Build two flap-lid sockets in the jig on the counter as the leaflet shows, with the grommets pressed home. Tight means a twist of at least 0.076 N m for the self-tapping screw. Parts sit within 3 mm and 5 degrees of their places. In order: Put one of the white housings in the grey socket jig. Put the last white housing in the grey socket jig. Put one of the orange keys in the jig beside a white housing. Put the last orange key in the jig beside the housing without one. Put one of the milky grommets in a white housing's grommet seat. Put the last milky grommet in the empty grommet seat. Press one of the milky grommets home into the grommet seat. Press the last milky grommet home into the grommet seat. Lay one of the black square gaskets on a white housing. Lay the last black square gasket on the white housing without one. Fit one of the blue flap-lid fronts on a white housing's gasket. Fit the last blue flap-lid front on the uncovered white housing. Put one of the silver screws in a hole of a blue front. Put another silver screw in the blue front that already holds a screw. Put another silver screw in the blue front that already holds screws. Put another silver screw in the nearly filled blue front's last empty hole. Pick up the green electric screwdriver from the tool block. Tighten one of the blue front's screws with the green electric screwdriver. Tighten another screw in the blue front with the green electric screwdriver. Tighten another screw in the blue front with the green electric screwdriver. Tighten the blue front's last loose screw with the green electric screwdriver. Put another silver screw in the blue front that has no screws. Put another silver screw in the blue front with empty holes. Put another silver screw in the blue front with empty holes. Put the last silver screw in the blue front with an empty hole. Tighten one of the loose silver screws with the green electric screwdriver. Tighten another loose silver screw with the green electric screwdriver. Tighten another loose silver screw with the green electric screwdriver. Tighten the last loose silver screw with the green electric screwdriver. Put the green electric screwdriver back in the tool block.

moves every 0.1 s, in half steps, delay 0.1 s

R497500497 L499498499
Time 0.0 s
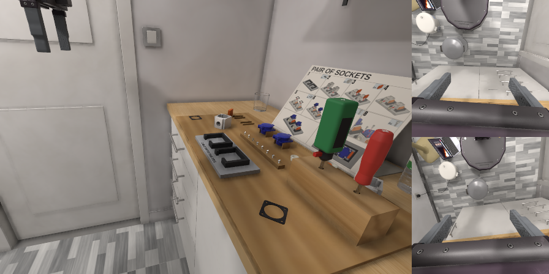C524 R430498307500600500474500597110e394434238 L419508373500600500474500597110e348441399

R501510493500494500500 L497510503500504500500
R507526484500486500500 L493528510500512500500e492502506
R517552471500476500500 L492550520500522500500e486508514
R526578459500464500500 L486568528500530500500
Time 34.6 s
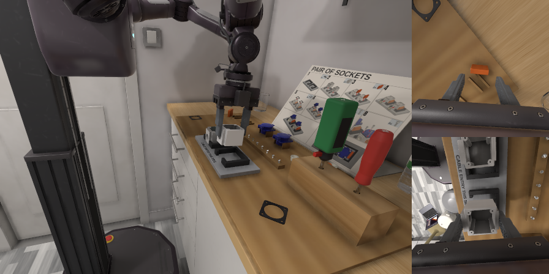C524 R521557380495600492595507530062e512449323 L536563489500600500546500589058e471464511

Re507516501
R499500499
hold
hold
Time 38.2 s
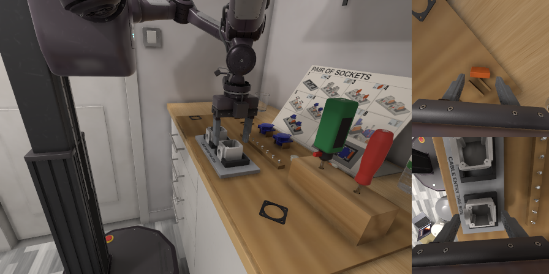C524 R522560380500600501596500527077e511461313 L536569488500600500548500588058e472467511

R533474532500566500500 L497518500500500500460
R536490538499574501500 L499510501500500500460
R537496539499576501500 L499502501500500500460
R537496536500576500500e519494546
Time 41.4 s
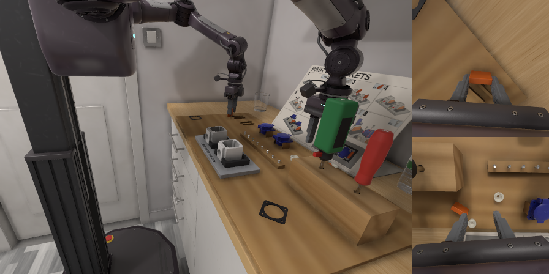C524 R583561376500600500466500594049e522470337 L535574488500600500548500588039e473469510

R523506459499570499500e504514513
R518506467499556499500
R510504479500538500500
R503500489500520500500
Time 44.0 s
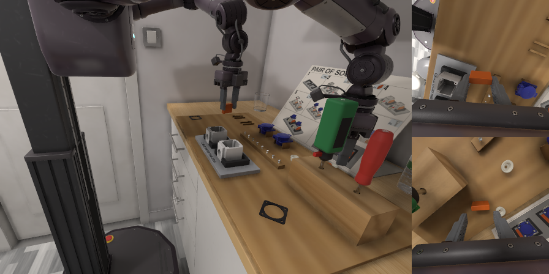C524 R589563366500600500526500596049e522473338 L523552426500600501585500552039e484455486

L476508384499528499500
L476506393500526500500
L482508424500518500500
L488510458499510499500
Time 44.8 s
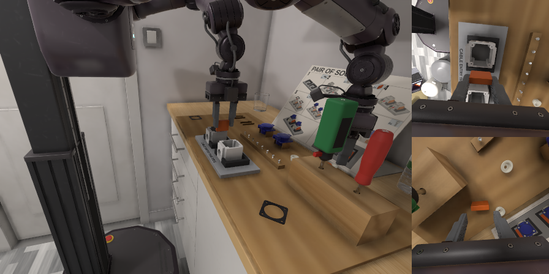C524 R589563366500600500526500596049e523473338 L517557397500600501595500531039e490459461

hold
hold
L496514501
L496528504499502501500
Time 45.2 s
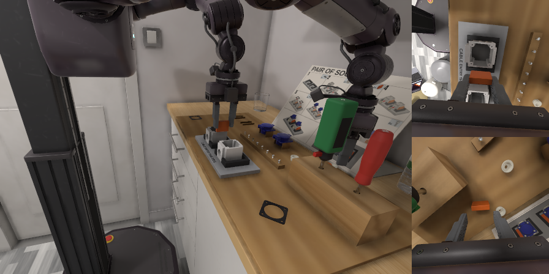C524 R589563365500600500526500596049e523473338 L517557397500600501595499531039e490459461

L496534504
L497532506
L496524504
L496514504
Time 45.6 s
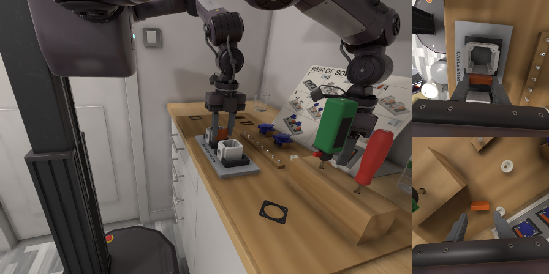C524 R589563366500600500526500596049e523473338 L517565398499600500595501530039e491464460

L497514503
L497516503
L496516501
L497514500
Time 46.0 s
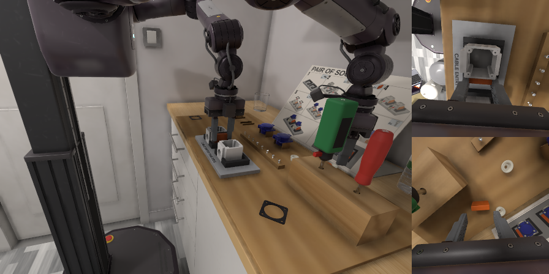C524 R589563366500600500526500596049e523473338 L517568398500600500595500530039e491466460

L499508501
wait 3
L496498501500500500512
hold
hold
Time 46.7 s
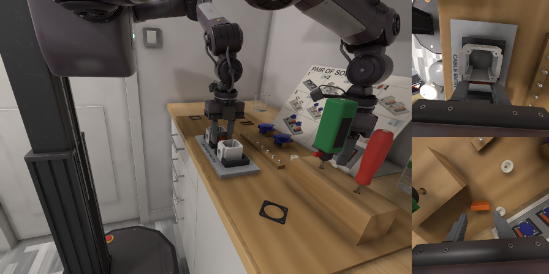C524 R589563366500600500526500596049e523473338 L517570398500600500595500530039e491467460

hold
hold
hold
hold
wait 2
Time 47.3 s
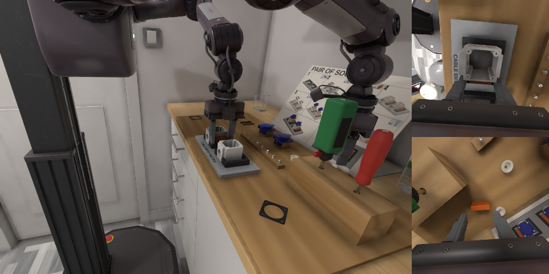C524 R589563366500600500526500596049e523473338 L517570398500600500595500530051e491467460

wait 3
R493512502500502500500 L497480500e497482497
R492526500 L497460503
R492534500 L496440507
R496536501 L493430516500500500509
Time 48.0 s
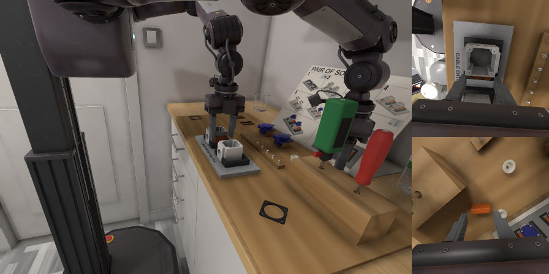C524 R588567365500600500527500596049e523475338 L517564398500600500595500530051e491464460

R496528501 L484440540
R494518503501500499460 L475458565
R494506503501500499460 L467470588
R494500500499500499460 L462478602e470476594
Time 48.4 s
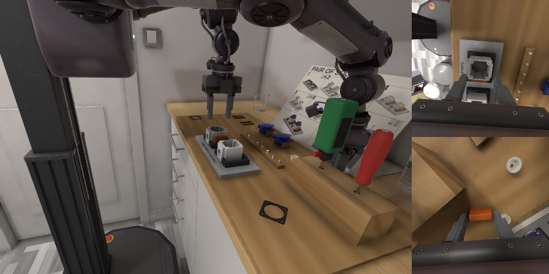C524 R588573366500600501527499596049e523479339 L513553409500600500595500530051e488456471

L462480605e462476594
R494498500500500500460 L462480605e455482593
R496498499500500500490 L462480602e446486590
R497498500500500500490 L465480597e442490583
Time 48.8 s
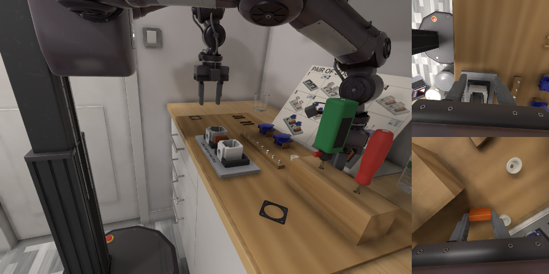C524 R588573366500600500527500596039e523479338 L506548432500600500595500530053e480451493

R497498500500500500490 L471486575e453494560
L481490548
R494498500 L490496521
L497498506
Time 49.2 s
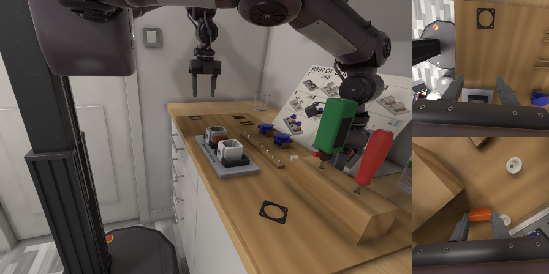C524 R588573366500600500527500596039e523479339 L501545447500600500595500530060e469449507

hold
L497498500
hold
hold
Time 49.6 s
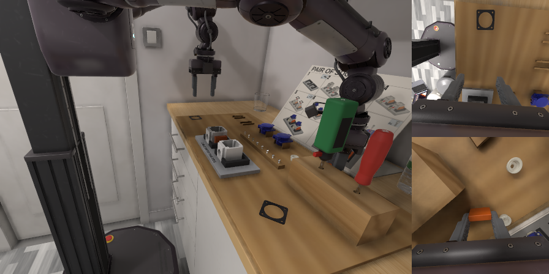C524 R588573366500600500527500596039e523479338 L501545447500600500595500530060e468449508

hold
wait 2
R496478501
R496458504500494500500
R492450517500474500500
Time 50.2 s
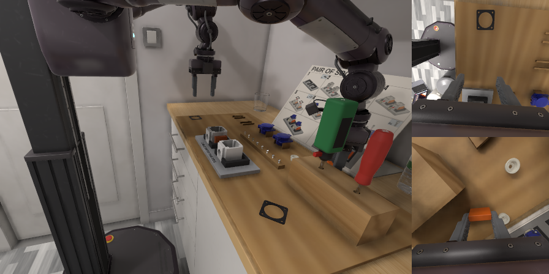C524 R589570366500600500526500596039e523478338 L501545447500600500595500530060e468449508

R485452533500452500500
R482460544500436500500
R484472548500428500500
R484478548497426500500e503476537
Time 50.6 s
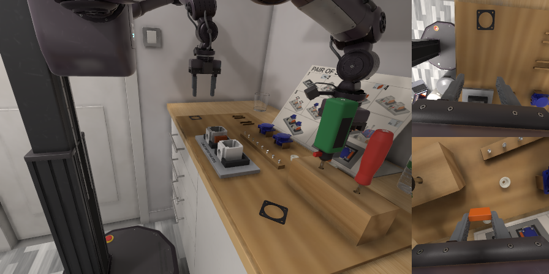C524 R587562372500600501494499600039e523472338 L501545447500600500595500530060e468449508

R481478548499424499500e502472535
R478476543500424500500
R475476537500426500500
R471476533500426500500
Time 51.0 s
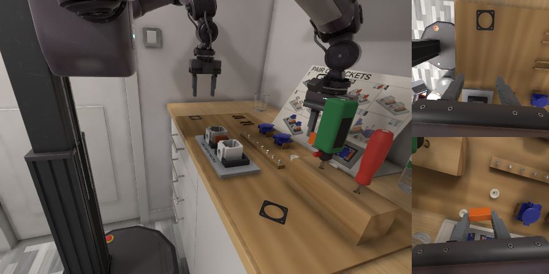C524 R583557384500600500434500575039e523466343 L501545447500600500595500530060e468449508

R468476527500424500500
R464476520500424500500
R459474516500426500500e491466497
R455472512500424500500e489462495
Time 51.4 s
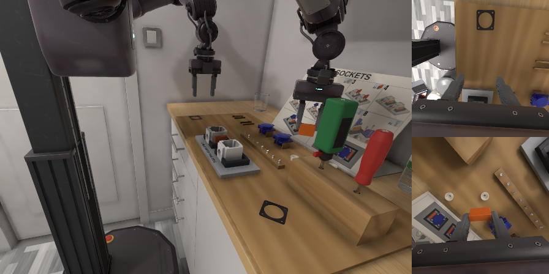C524 R576552389500600500403500526039e521460343 L501545447500600500595500530060e468449508

R451472505500424500500
R451474502500426500500
R451474502500426500500
R449474501499424501500
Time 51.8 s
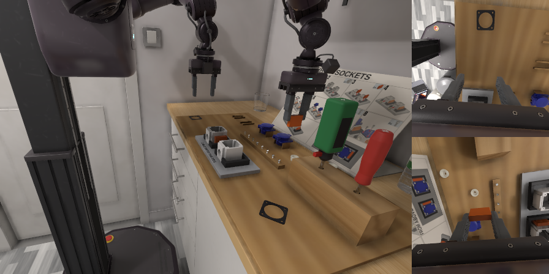C524 R566546391501600500405501467039e518451338 L501545447500600500595500530060e468449508

R449472501499424501500e490484482
R449472504500426500500e488484483
R451474502500426500500
R450474499500424500500
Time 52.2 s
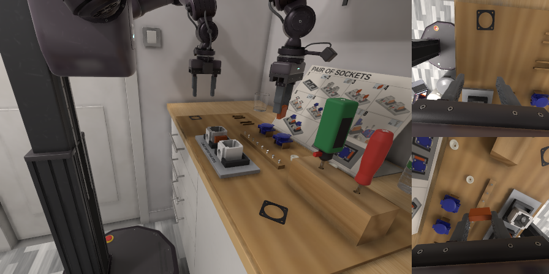C524 R555540392500600500440500420039e515446333 L501545447499600500595500530060e468449508

R452478498500424500500
R455484495500424500500
R457490492500426500500e491494483
R459496488500426500500e493500482
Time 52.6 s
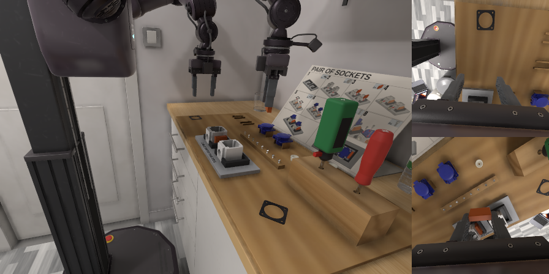C524 R545536391500600500494500400039e511441329 L501545447500600500595500530060e468449508

R462500485500424500500
R464506482500424500500
R467512479500424500500e498512479
R469518475500424500500e498518476
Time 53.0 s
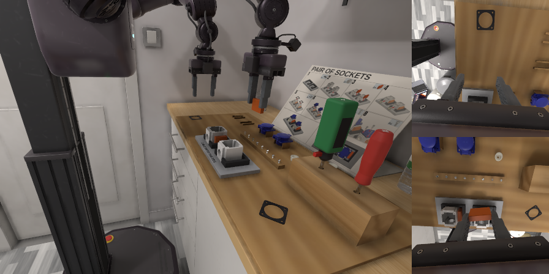C524 R537537387500600501551500414039e508440324 L501545447500600500595500530060e468449508

R471524472500424500500e495516476
R475528468500424500500e498528470
R477532466500426500500e498530470
R477536466499426499500e500534472
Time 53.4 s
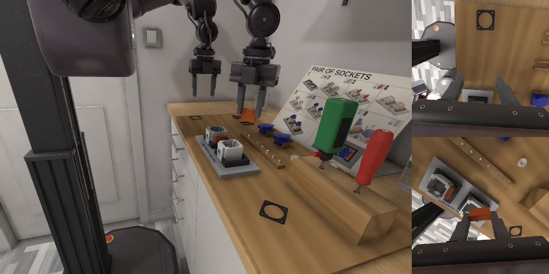C524 R531543381500600501590501457039e507445317 L501545447500600500595500530060e468449508

R477536466499424499500e497534469
R478532468500426500500e493524473
R480530469500434500500e493532473
R484524479500454500500e497530480
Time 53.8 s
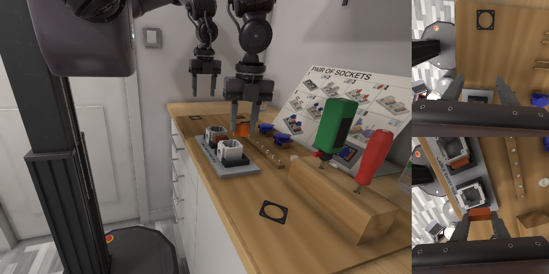C524 R527551373500600500599500512039e505452309 L501545447500600500595500530060e468449508

R490520487500474500500
R496516496500488500500
R497512500
R497506503
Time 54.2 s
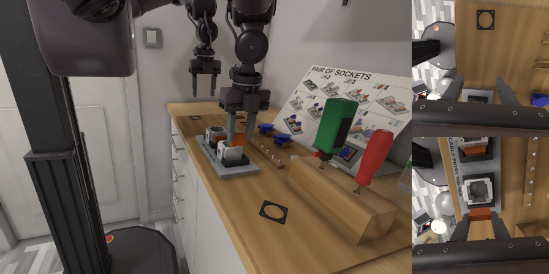C524 R525556371500600500595500530039e504456306 L501545447500600500595500530060e468449508

hold
hold
R497498500500498500500
hold
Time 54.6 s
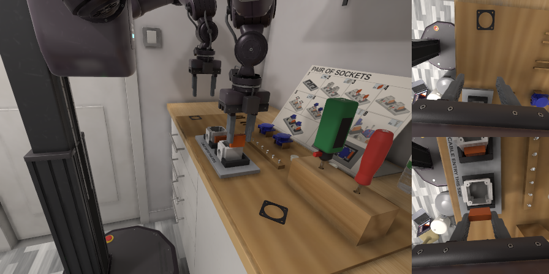C524 R525556371500600500595500530039e505457306 L501545447500600500595500530060e468449508

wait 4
R499498501
hold
hold
hold
R497514503499500499500e510516504
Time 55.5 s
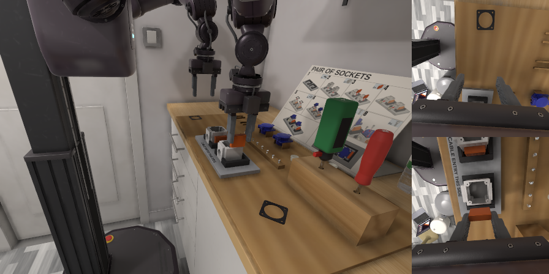C524 R526556371500600500595500531039e505457306 L501545447500600500595500530060e468449508

R497530503e514528505
R499536501
R497532503e511524505
R496522504e510524507
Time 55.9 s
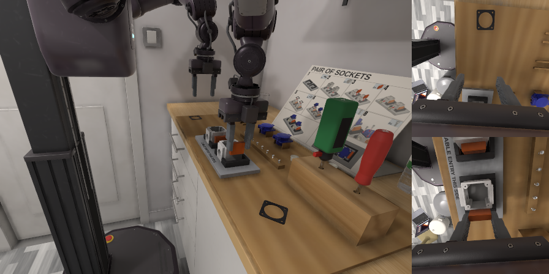C524 R526563371500600500595500531039e507461307 L501545447500600500595500530060e468449508

R494516503e507518504
R496514501
R499514501
R499516501
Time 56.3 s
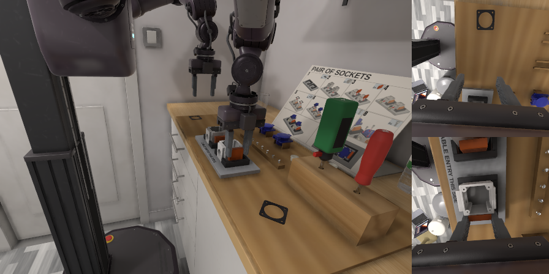C524 R525567372500600500595500531039e508465308 L501545447500600500595500530060e468449508

R497516500
hold
hold
hold
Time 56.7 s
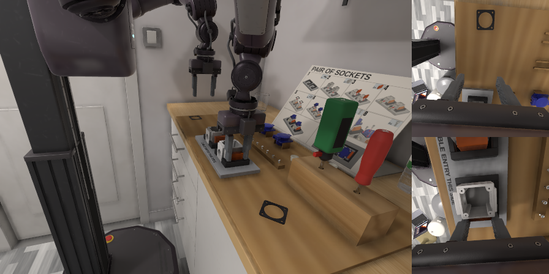C524 R525570372500600500595500531039e509466308 L501545447500600500595500530060e468449508

R497500500500500500512
hold
R499498501
hold
hold
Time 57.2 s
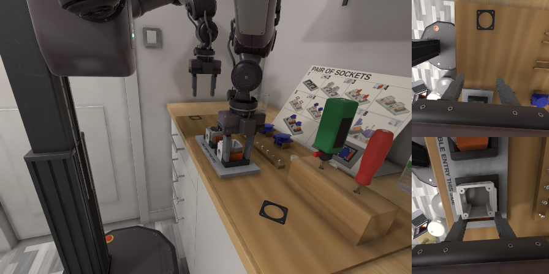C524 R526570372500600500595500531051e509466308 L501545447500600500595500530060e468449508

hold
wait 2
R496478501
R496454501
R499434501
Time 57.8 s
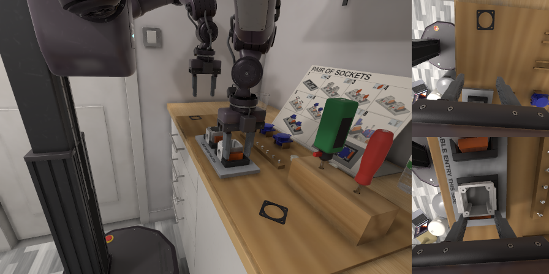C524 R525567372500600500595500531051e508466308 L501545447500600500595500530060e468449508

R497424500
R497438500
R497464500
R499492501
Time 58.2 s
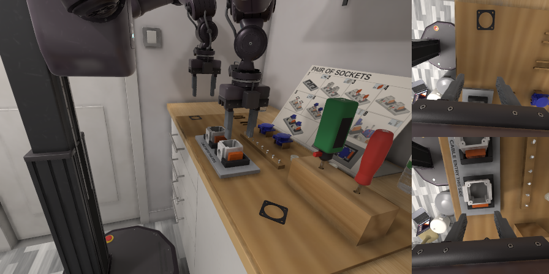C524 R525553372500600500595500531051e505461305 L501545447500600500595500530060e468449508

R499512501
R497514500
R497504500
hold
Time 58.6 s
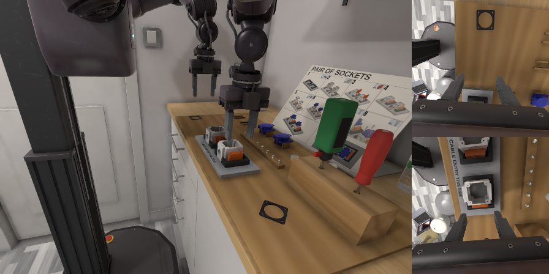C524 R525554372500600500595500531051e505462305 L501545447499600500595500530060e468449508

hold
hold
R499488501e503484506 L499490501e501490499
R499474501e503470506 L499476501e501476499
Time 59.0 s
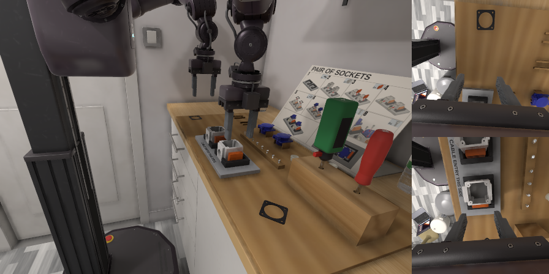C524 R525554371500600500595500531051e505462305 L501545447499600500595500530060e468449508

R496468501e503466506 L497468500e501470499
R494474500e504472504 L494472500e501474499
R497486500 L496486501
hold
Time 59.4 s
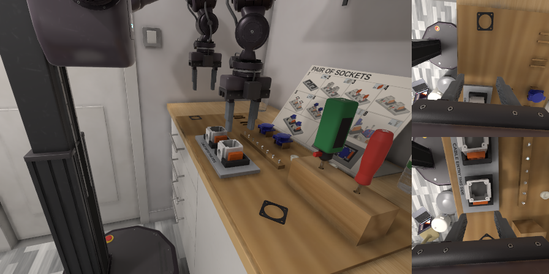C524 R525548372500600500595500531051e505455305 L501539447500600500595500530060e468443508

hold
hold
hold
B499500500
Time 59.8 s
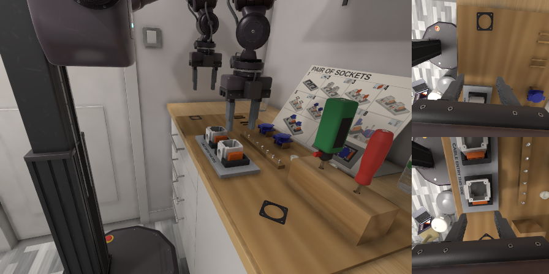C524 R525548372500600500595500531051e505455305 L501539447499600500595500530060e468443508

B492499503
L497498500 B479496509
B464494516
B453492520
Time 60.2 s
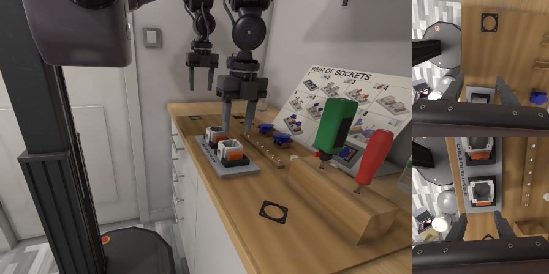C524 R522549371499600500595501532051e502455304 L496540446499600500595501532060e463443507

B449491521
R493496499 B453492519
B462494516
B476496511
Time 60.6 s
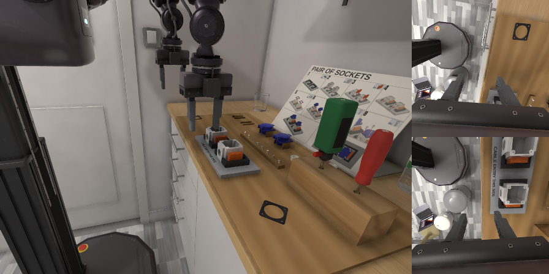C524 R501547367501600500592499538051e489455300 L470538440500600500593499538060e437443500

B491498505
hold
hold
hold
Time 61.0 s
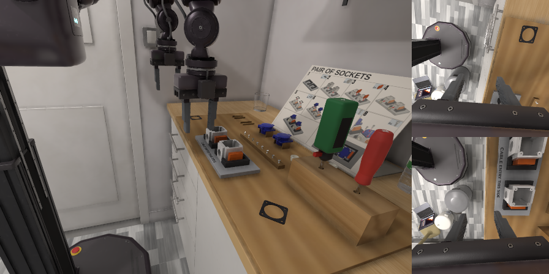C524 R500549367500600500592500539051e485455299 L469539440499600500592501539060e430443497

hold
hold
hold
hold
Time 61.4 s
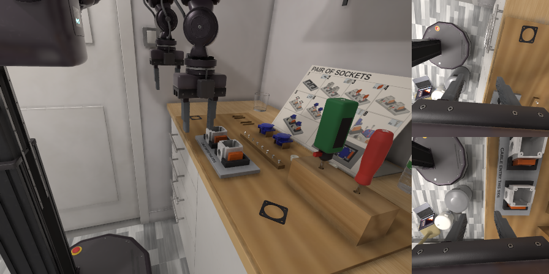C524 R499548367500600500592500539051e485455299 L467539439500600500592500539060e430443497

hold
L499500501
R501498501499500499485 L497500503500500500463
R517502505496496496500 L506508514
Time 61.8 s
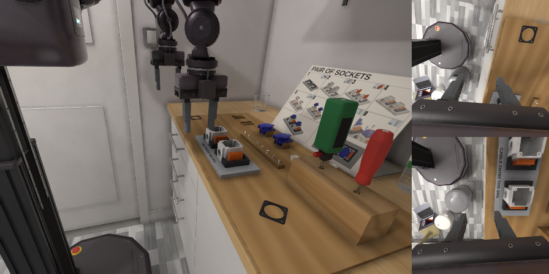C524 R500548367500600500592500539051e485455299 L468539440499600500592501539060e430443497

R541508512493492490500 L516522529
R575516523488488486500 L533540552
R602522530483484483500 L548552571
R612524531479480482500e538492604 L552558578
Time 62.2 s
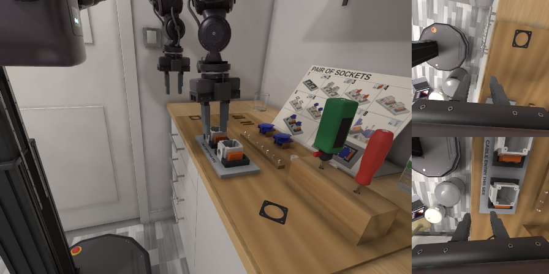C524 R510550369507600495589497545036e490454307 L473544446499600500592501539036e430446499

R614522532477480481500 L549558578500502497500
R612520531478482479500 L546556576e511528500
R609520528477482481500 L548556574e518528493
R614520527477480481500 L549556573e523538491
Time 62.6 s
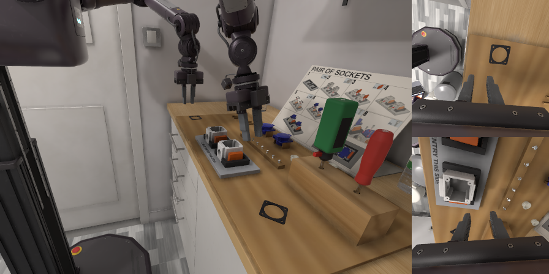C524 R539557377523595478580494559036e497453330 L486559466499600500592501538023e431453501

R615522528476482482500 L548552569e518550495
R611522529476484485500 L535538550e515546496
R601520528477484486500 L519524532e514526491
R578510520481486488500 L509508514
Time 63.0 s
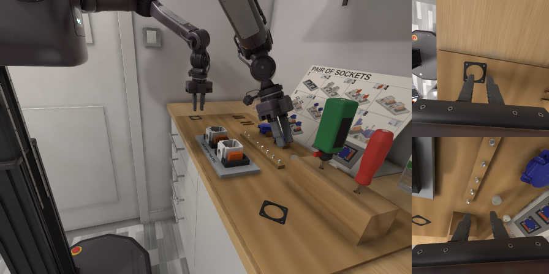C524 R565562383537586465571498570036e498462355 L496570479500600500592501538023e434462500

R550504512487490490500 L500500500
R523498502
hold
hold
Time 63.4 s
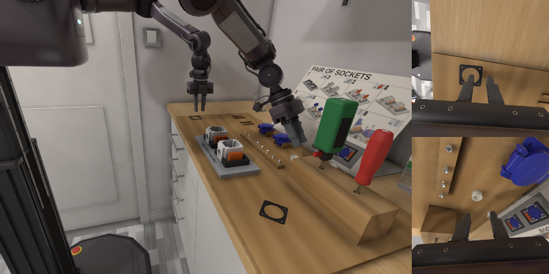C524 R574564386543581460567501574036e495472369 L497571480500600500592500538023e434463499

hold
hold
hold
L497498497
R496498493
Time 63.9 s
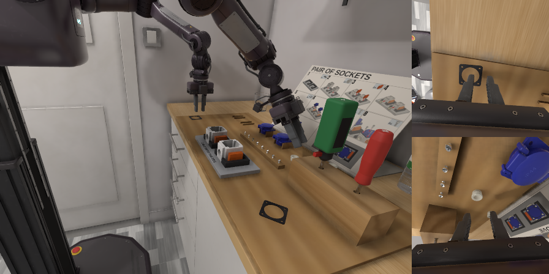C524 R575564386543581460567500574036e495473369 L497571480500600500592500538023e435463499

R494498492
L497498497
hold
hold
